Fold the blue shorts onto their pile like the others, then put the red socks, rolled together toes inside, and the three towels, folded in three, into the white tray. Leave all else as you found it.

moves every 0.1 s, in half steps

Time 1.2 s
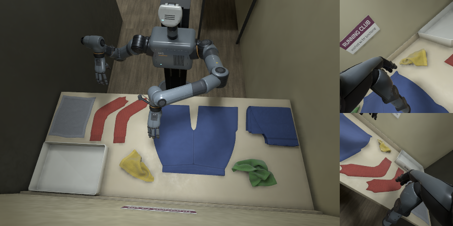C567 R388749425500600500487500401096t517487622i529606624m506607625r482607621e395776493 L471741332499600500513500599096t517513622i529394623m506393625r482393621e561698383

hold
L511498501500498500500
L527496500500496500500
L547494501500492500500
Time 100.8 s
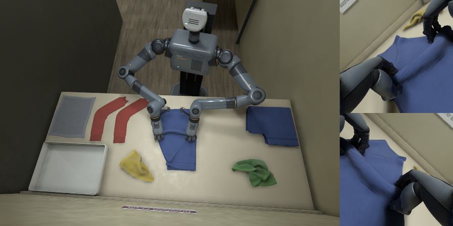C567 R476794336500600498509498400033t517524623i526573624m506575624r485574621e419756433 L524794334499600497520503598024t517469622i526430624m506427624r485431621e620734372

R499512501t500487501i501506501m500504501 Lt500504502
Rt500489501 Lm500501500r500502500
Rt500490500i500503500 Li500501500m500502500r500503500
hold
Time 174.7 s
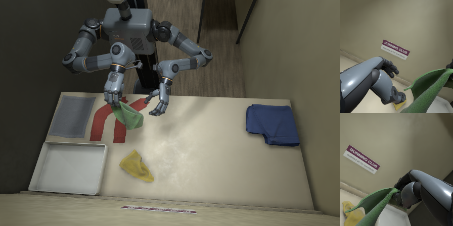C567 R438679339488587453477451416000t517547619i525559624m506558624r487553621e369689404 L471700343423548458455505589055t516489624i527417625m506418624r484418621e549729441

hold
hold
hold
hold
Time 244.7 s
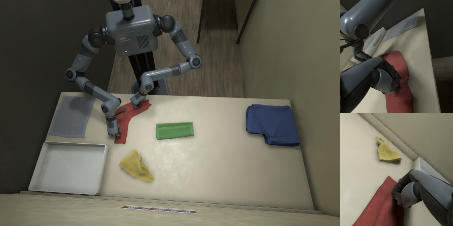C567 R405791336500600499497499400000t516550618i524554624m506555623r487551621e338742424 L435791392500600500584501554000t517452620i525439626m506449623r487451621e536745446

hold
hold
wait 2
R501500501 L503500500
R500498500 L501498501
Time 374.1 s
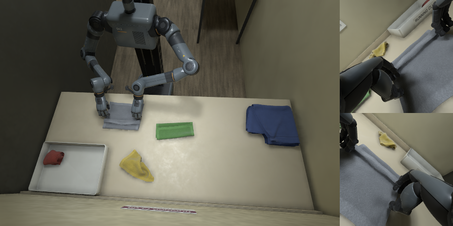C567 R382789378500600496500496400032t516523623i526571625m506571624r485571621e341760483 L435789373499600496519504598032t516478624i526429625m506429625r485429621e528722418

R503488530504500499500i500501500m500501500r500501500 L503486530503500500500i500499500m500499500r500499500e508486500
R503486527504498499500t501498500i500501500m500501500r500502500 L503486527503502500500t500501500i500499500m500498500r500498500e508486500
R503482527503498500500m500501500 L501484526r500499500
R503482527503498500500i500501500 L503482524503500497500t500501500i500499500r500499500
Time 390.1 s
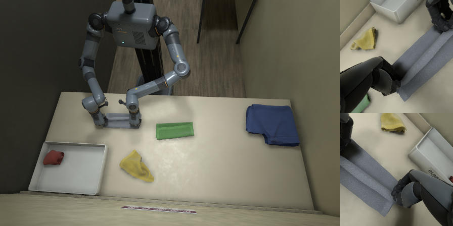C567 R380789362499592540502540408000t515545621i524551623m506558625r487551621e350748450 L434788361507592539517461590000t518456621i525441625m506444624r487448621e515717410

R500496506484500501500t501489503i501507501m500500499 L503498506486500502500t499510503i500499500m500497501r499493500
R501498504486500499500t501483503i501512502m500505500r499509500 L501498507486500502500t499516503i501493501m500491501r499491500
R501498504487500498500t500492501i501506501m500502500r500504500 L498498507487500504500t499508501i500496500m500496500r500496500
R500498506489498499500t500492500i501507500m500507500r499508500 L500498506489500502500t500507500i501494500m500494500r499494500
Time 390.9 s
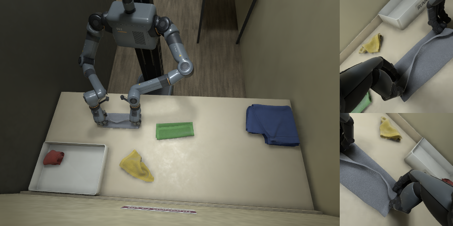C567 R380788363499597525503525403024t517526624i525567625m506567624r486567621e346752458 L434787363505597524518475595025t517474624i525433625m506433625r486433621e519717412

hold
hold
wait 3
R500498500
hold
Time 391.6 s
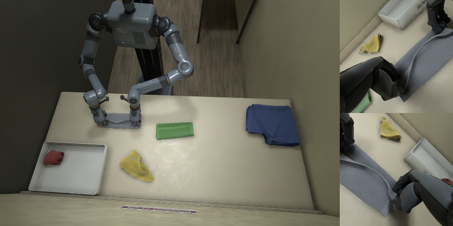C567 R380787363499597525503525403024t517526624i525567625m506567624r486567621e346751457 L434787363505597525518475595025t517474624i525433625m506433625r486433621e519717412

hold
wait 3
R501500507493502501500 L501500504493500501500
R504500513486502499500r500501500 L500500508486500502500r500499500
R506500519477500499500 L498500513479502503500e517504509
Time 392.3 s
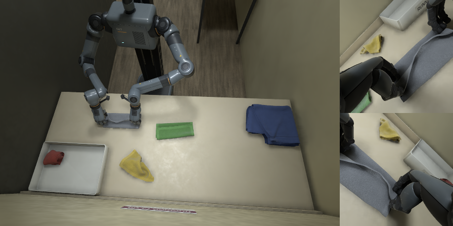C567 R380788364500598520502520402024t517526624i525567625m506567624r486567621e345753460 L434787363504598520518480596025t517474624i525433625m506433625r486433621e521718413

R505498520472500499500i500501500m500501500 L496500514473502506500m500499500e519506512
R505500517472500499500 L497502511470500506500
R505502512470500500500t500499500 L498502510470500506500i500499500
R504504507469500498500 L498504507470500506500
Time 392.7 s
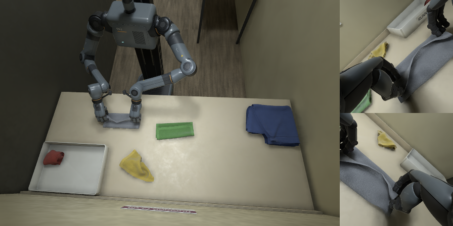C567 R381788367500600498502498400025t517526624i525568625m506568624r486568621e343758472 L434787365500600498519502598025t517474624i525433625m506432625r486432621e525721416

R503504506470500497500 L498504504470500506500
R500506497472502499500 L499506499471500507500
R499508490472502499500 L500508492473500506500
R498508480483500499500 L498508480
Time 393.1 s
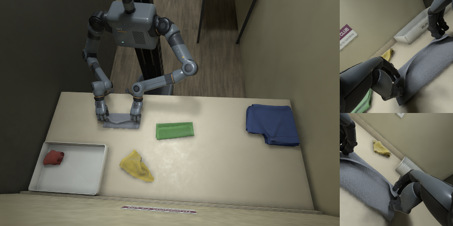C567 R382789365500597476502476403026t517525624i525568625m506568624r486568621e344762482 L433789364495597476518524595026t517474624i525432625m506432625r486432621e527726419

R497506473e501496483 L499506472e492498494
R497504467 L497504467e491492490
R496504469503500500500 L499504469
R499502472 L499504472501500499500t500501500
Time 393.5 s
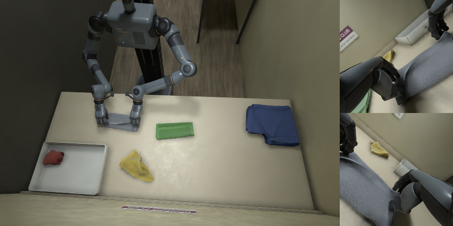C567 R381790359500597475502475403026t517525624i525568625m506568624r486568621e344761477 L433790357495597475518525595026t517474624i525432625m506432625r486432621e525726417

R499500472503500500500 L497502470
R500502470503500500500 L499502469504502499500
R499502469506500500500 L500504467506500500500
R497504470506500500500 L497504467506500500500
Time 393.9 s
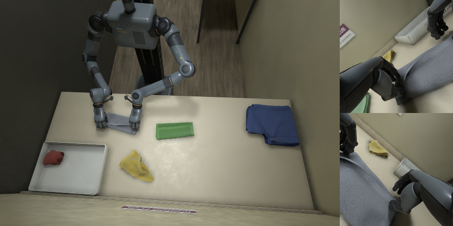C567 R381790353500597477502477403026t517525624i525568625m506568624r486568621e346759470 L432790352496597477519523595027t516475624i525432625m506432625r486432621e522725416

R497502470506500500500 L497504470506500500500
R499502469506500500500 L497502470506500497500
R499500469506500500500t500498500i500502500m500502500r500502500 L499502469506500497500t501501499i500498500m500498500r500498500e484486488
R497494476508500500500 L499498474507500499500
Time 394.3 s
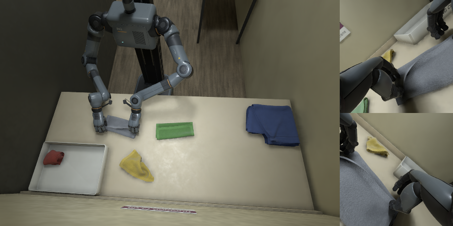C567 R380791347500598482502482402027t517525624i525568625m506568624r486568621e348756463 L432790345497598482519518597027t516475624i525432625m506432625r486432621e518724413

R497486484t500498500i500502500m500502500r500503500 L499488484506500500500t501502500i500498500m500498500r500498500
R497478494503500500500t500498500i500502500m500502500 L500478494503500500500t500503500i500498500m500498500r500498500
R497472503t500498500i500502500m500502500r500502500 L500470500t500504500i500498500m500497500r500497500
R495470507t500498500i500502500m500502500r500502500 L498470504t500502500i500498500
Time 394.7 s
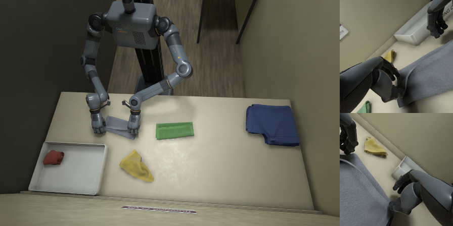C567 R379786344500599486502486401032t517522624i526571625m506571624r485571621e348754460 L432786342497599486519515597034t517479623i526429625m506429625r485429621e518721412

R495472507t500498500i500502500m500502500r500502500 L500472506
R497478506 L500476503i500499500
R500482503 L501482501
R500490503
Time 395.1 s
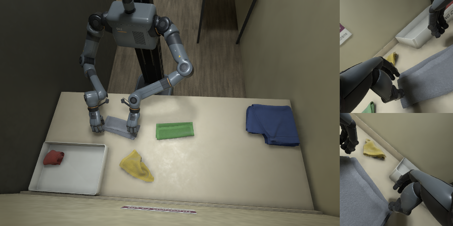C567 R379781346500599485502485401036t517521624i526573625m506573624r485573621e346753460 L432781343497599486519515597036t517479623i526427625m506427625r485427621e519719412

hold
hold
L499500501
R501500501 Lr500499500
R504500507 L498500504500502500500
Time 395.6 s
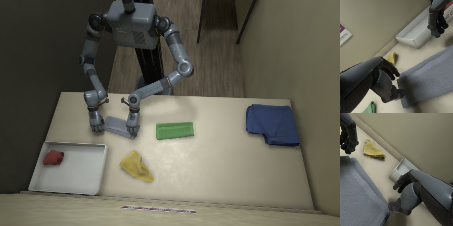C567 R379781346500599485502485401036t517521624i526573625m506573624r485573621e346753460 L431781343497599486519515597036t517479623i526427625m506427625r485427621e519719412

R505500517499502501500t500499500i500501500m500501500r500501500 L498500507499504501500t500501501i500499500m500499500
R507500526497504500500 L499500511497506500500
R510500534497504500500t500498500i500502500m500502500r500502500 L499500514496508501500t500502500i500498500m500498500r500499500
R511500539496506501500i500501500m500501500r500501500 L498500515496510501500
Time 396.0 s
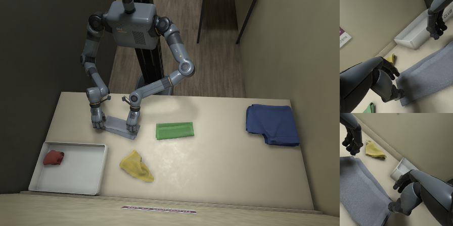C567 R381781352500599483499483401039t517519624i526575625m506575625r485575621e346756465 L431781346496599483524517596039t517481624i526426625m506426625r485426621e521719413

R512500537496506501500t500498500i500502500m500502500r500502500 L498500518496510501500r500498500
R514500536494506500500i500501500m500501500r500501500 L498500518496510501500t500501500i500499500m500499500
R511502536494506500500t500498500i500502500m500502500r500502500 L498502515496512504500t500502500i500498500m500498500r500498500e514496506
R511504536494506500500e497512532 L498502515494514503500r500498500
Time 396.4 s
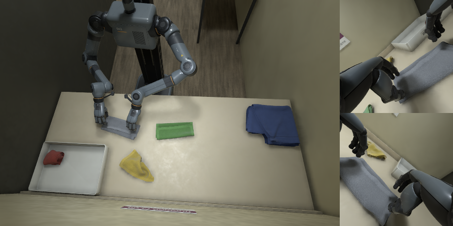C567 R383781360499598479494479402042t516518624i526576625m506576625r485576621e346760472 L430781349493598480532521592042t517482624i526424625m506424625r485424621e524719415

R511504536494508500500t500497500i500502500m500502500r500502500 L498500515494516503500t500502500i500498500m500498500
R510506532493510501500t500497500i500502500m500502500r500503500 L499504514491520502500t500503500i500497500m500497500r500497500
R509508525490510501500i500502500m500502500r500502500 L499510511490520504500i500498500
R505520514494508500500 L500522506494514503500
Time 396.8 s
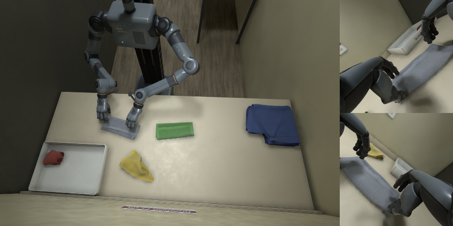C567 R385782365497596473489473404047t516515624i526578625m506578625r485579621e347763479 L430782352488596476543527586047t517485624i526421625m506421625r485421621e528720417

R503532506 L501532501t499500500m500500499r500500499
R500538500 L499536499t500499500r500501500
R499538499t500501500i500499500m500499500r500499500 L499538499i500501500m500501500r500501500
R499530499 L500530500
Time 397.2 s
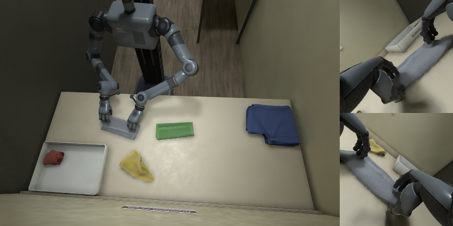C567 R385790366496596473487473405048t516515624i526579625m506579625r485579621e349765482 L430790352487596476545527585047t517485624i526421625m506421624r485422621e527725418

R501520499 L500520500
R501512499 L500510500
R500504500
hold
hold
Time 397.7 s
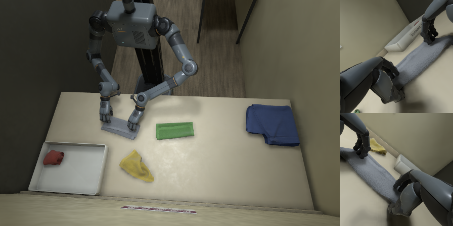C567 R386793366496596473487473405046t516516624i526578625m506578625r485578621e349765482 L430792352487596476545527585045t517484623i526422625m506422625r485422621e527726419

Lt501501500
hold
R499500499
Lt501502501
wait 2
R500502497t500501500r500496500 L499508499t501500500i500501500r500504500
R500504497497500500500t501505500i500497500m500498500r501494500 L499510499499500501500t500495499i500503499m500502499r501506500
Rt500502500i500498500r500498500 L500512500t501490498i500506499m500503499
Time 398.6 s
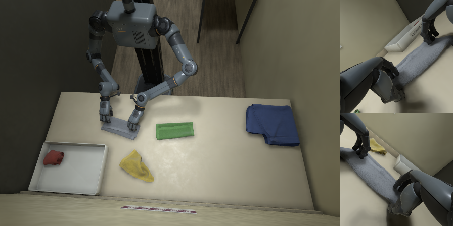C567 R386793366496596472487472405044t517517624i526577625m506578625r485575621e350765482 L430792352487596475545528585044t517483624i526423625m506422625r485425621e527726419

R499504499t500507500i499493500m500493500r500495500 L500514500499500501500t501490499r500503500
R499502499497500500500t500504500i500495500m500495500r500495500 L500512497497500503500t501488498i499507499m500504499r500503500
Rt500504500i500495500m500495500r500495500 L500508497t500494500m500504500r500503500
R500502500499500501500t500504500i500495500m500495500r500495500 Lt500493499i500506499m500505500r500503500
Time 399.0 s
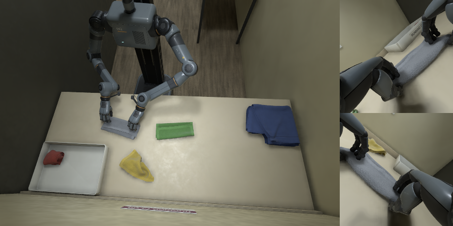C567 R385793366496596471487471405033t517522624i526571625m506572625r485569621e350766483 L430793352486596474545529585024t518469621i526431623m506427623r485429621e527728420

R500502497499500501500t500504500i500495500m500495500r500495500 L499504499499498501500t500493499i500506499m500505500r500504500
R500502497497500500500t500504500i500495500m500495500 L500504500496498501500t501493499i500506500m500505500r500504500e500502500
R500500500497500500500t500504500i500495500m500495500r500496500 L501502499i500505500m500505500r500504500
R500500500497500500500t500504500m500495500 L501502499499500501500t500495499i500505500m500505500r500504500
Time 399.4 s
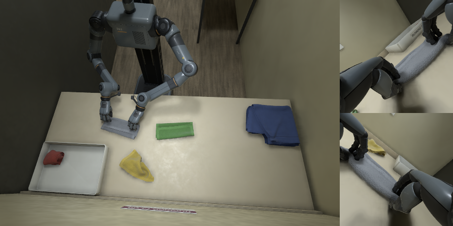C567 R385793365496595469487469406022t517527624i525565625m506566625r486564621e350766484 L429793351485595472544531584013t518463621i525435624m506431624r486434621e527728420

Rt500505500i500496500m500495500r500497500 Lt500495499i500506499m500505499r500504500
R500502500499500501500t500501500i500499500m500499500r500497500 L503504500499500501500t500495499i500506499m500505499r500504500
R500500500497500500500t500507498i500495499m500497499r501494500 Li500506499m500505499r500503500
R499500499497500500500t501513496i499492497m500495498r501494500 Lt500496499m500505499r500503500
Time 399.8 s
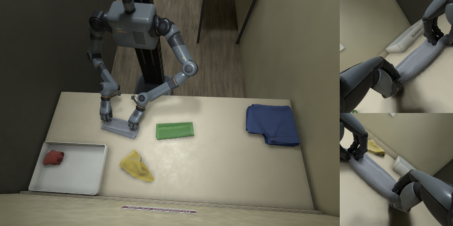C567 R385793365496595468487467406015t517530624i525562625m506562625r486560621e350766484 L429793351484594471544533584008t519460621i525438624m506434624r486438621e527729420

Rt501516495i499490497m500494498 L501504499499500501500t500495499i500506498m500505499
R499502499499500501500 Li499507498m500505499r500502500
R500502500e496498501 Lt500494498m500505499r500502500
Rr500499500e496496501 L501504501499500499500
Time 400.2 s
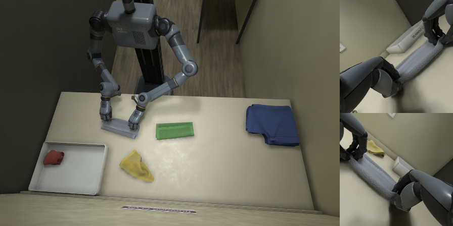C567 R385793365495594466487466407005t518537622i525558624m506559624r487556621e350766484 L429793351483594470544534583007t519460621i525439624m506436624r486440621e527730421

Rt501510497m500497499 Lm500505499r500502500
Ri499493498r500499500 L501504499
Rr500499500 Li499507498
Rt501510497i499492498m500496499 Lt499494498
Rr500499500 Lm500505498
Rt501511497r500499500 Lt499493498
Rt501512496i499492497r500498500
Ri499491497m500496498
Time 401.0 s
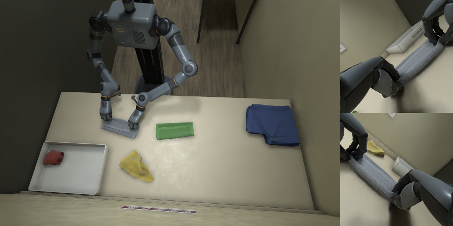C567 R385793365495594466488466407004t518537622i524557624m506558624r487553622e350766484 L429793351484594469544535583006t519460621i525439624m506437624r486442621e527730421

Rm500495498 Li499507498r500502500
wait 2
R499490499497500500500t501512496 L501492499r500501499
R499478496 L502480496501498501500m500505499
R496462493r500499499 L499464493i499508498
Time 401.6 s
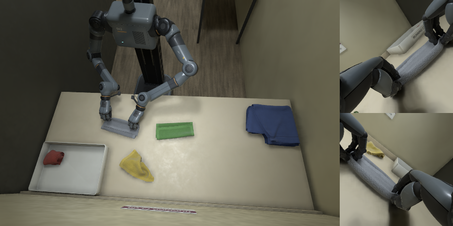C567 R385791365495594465487465407003t518537623i524557624m506557624r487553621e349766484 L429791351484594470543535583005t519461621i525440624m506438624r487443621e527729420

R493450490497498500500 L498450491499498501500t500492498
R492448488 L498446489497496500500t500491497m500505498r500501500
R491450487499496501500 L495446488
R488450481499494501500 L494450487500494500500i499508497
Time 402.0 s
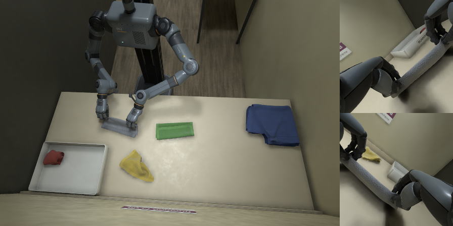C567 R384782363496593464489464408003t518537623i524557624m506557624r487552621e347764481 L429782349484593468542536584005t519461622i525440625m506439624r487444621e528724419

R486450478497494500500e476478473 L491452487500492500500r500501500e492474485
R484454477499494499500e476476473 L486454488499494501500e489476485
R481454476500492500500 L486456488497494500500e488480487
R480456475499492501500 L484458488499492499500e484484485
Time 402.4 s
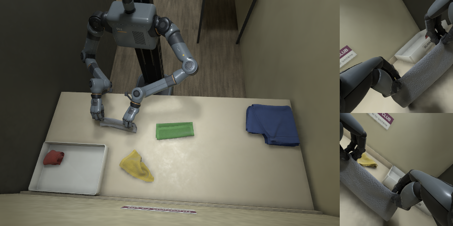C567 R380770357498593463494463407003t518537623i524557624m506557624r487552621e342758475 L426770346485593467537537585004t519460622i525440624m506439624r487445621e526719416

R477458475499492501500 L481458488500492500500e480484483
R473462473500490500500 L479460489499490501500
R470462473500488500500 L475462490499488501500
R466464474500488500500 L471464491500488500500
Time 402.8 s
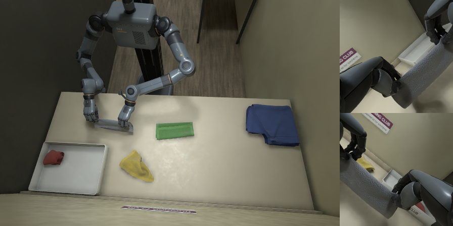C567 R375761351501593463501463407003t518537623i524557624m506557624r487552621e337753470 L421762343487593465530537588004t518460622i525440624m506439624r487445621e521716412

R464466475500488500500 L468466491499488499500
R463470474497488500500 L465468491499488499500
R460472474497488500500 L462472494500488500500
R459474475500490500500 L461474495500488500500e453492483
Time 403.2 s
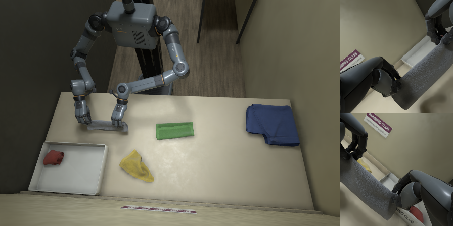C567 R367755345504592462509462408003t518537623i524557624m506557624r487552621e332745467 L414755342491593464522537590004t518460622i525440624m506439624r487445621e511715408

R459476475500490500500 L461476495500490500500e450488483
R466482480500492500500 L468482497500492500500
R475488487500494500500 L476488497500494500500
R486492494 L489494499
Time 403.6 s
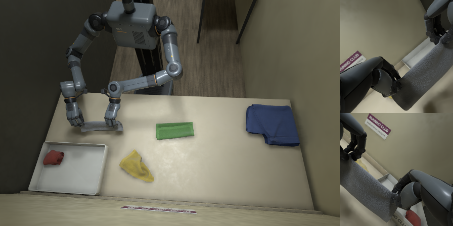C567 R359751341507593463515462409003t518537623i524557624m506557624r487552621e329740465 L406751341493593464516536592004t518460622i525440624m506439624r487445621e503714406

L497496500
hold
hold
hold
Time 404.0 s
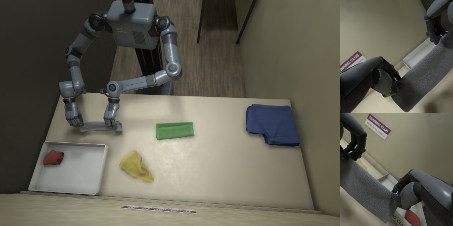C567 R359750341507593463515462409003t518537623i524557624m506557624r487552621e329739465 L406750341493593464516536592004t518460622i525440624m506439624r487445621e502714406

hold
L501500501
hold
hold
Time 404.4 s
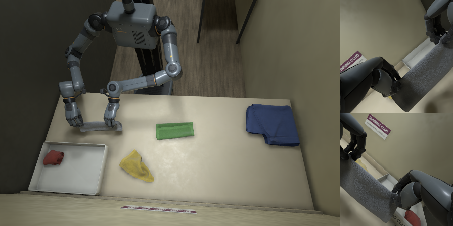C567 R359750341507593463515462409003t518537623i524557624m506557624r487552621e329739465 L406751341493593464516536592004t518460622i525440624m506439624r487445621e502714406

hold
hold
hold
B504500499
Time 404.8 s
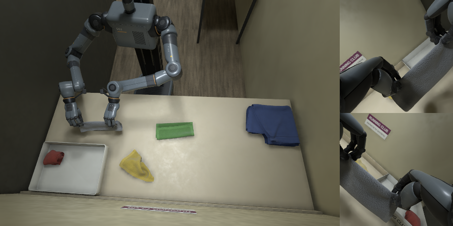C567 R359750341507593463515462409003t518537623i524557624m506557624r487552621e329739465 L406751341493593464516536592004t518460622i525440624m506439624r487445621e502714406

B515500496
B529500491
B541499486
B549499483
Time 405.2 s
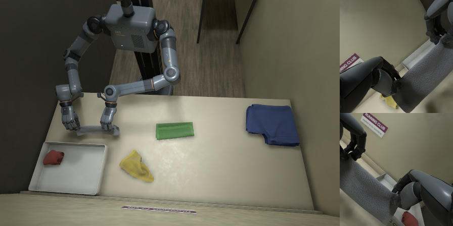C567 R353750333505592462513462408003t518537623i524557624m506557624r487552621e326739456 L401750332492593464518537591004t518460622i525440624m506439624r487445621e498714394

B555499483
B555499484
B551499485
B544499487
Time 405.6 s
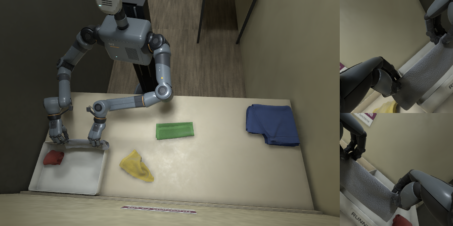C567 R339751313504593463508462408003t518537623i524557624m506557624r487552621e319739439 L387751310490593465523536590004t518460622i525440624m506439624r487445621e487714368

B533500491
B519500495
hold
hold
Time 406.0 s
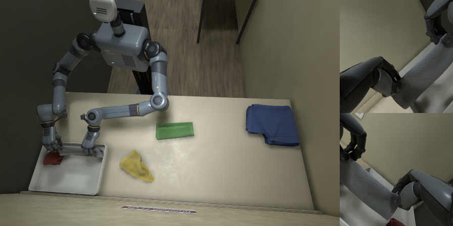C567 R334751305503593463507463407003t518537623i524557624m506557624r487552621e316739432 L381751301490593465525536590004t518461622i525440624m506439624r487445621e483714357

hold
hold
hold
hold
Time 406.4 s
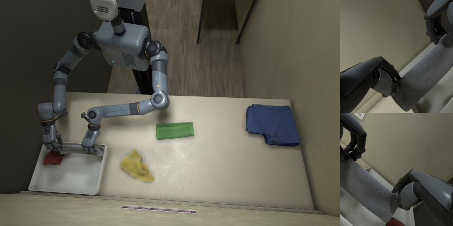C567 R334750306503593462507462408003t518537623i524557624m506557624r487552621e316739432 L381751302490593465525536590004t518460622i525440624m506439624r487445621e483714358

hold
hold
hold
hold
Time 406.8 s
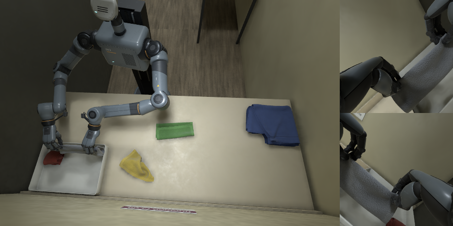C567 R334750307503593462507462408003t518537623i524557624m506557624r487552621e316739432 L382750302490593465525537590004t518460622i525440624m506439624r487445621e483714358

hold
hold
hold
hold
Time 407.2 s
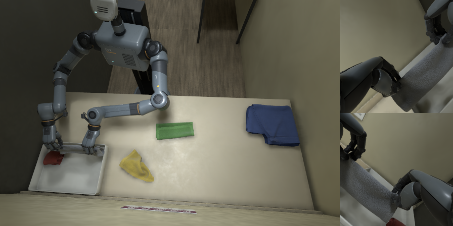C567 R334750306503593462507462408003t518537623i524557624m506557624r487552621e316739432 L382751302490593465525536590004t518460622i525440624m506439624r487445621e483714358

hold
R500500500
hold
R500500500 L500500500
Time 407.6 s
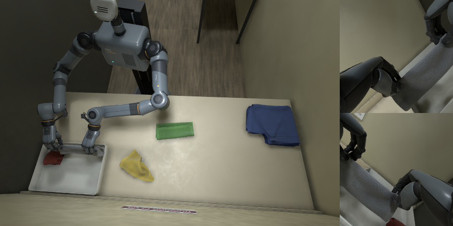C567 R334750306503593462507462408003t518537623i524557624m506557624r487552621e316739432 L381751302490593465525536590004t518460622i525440624m506439624r487445621e483714358

R498500491 L498500491
R494498481 L494500484
R489500473 L490500474497500500500
R486502467497500500500 L488500465
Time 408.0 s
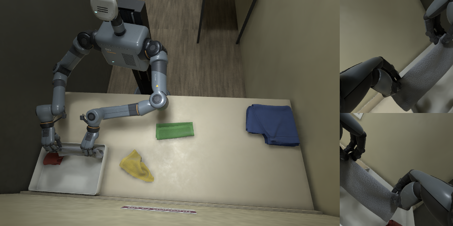C567 R333750303503593462507462408003t518537623i524557624m506557624r487552621e317738429 L380751299490593464525537590004t518460622i525440624m506439624r487445621e481714358

R486500464 L486500464
R488500463497498500500 L486500464499498501500t500491497
R488500463 L488500465496498501500
R488502463497500500500 L488502465496500501500
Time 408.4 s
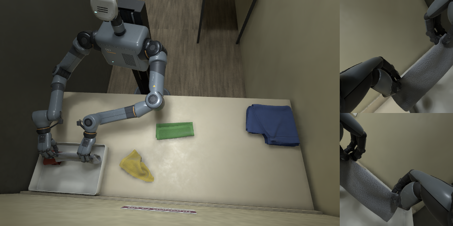C567 R330751294504592461507461408003t518537623i524557624m506557624r487552621e319736423 L377751291490592463524538589004t518460622i525440624m506439624r487445621e475714358

R486502464 L488502465e476496500
R486504464497500500500 L486502464497500500500e474494501
R488504465 L488504465496500501500e474498501
R489506464496498501500 L488506465496500501500
